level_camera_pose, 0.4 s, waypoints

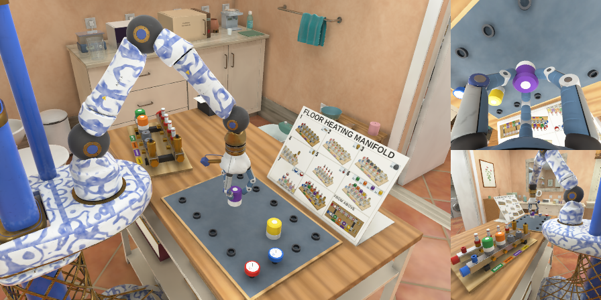R 36 693 888, 1 100 1, 44 -1 90, 38, tips 0 -27 146, 22 13 146, -24 14 146. Base. Camera 801, 1 52 85, 100 -1 0
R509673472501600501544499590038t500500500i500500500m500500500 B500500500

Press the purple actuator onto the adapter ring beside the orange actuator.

R483660500500600501509499600023t500515493i479489490m520488491
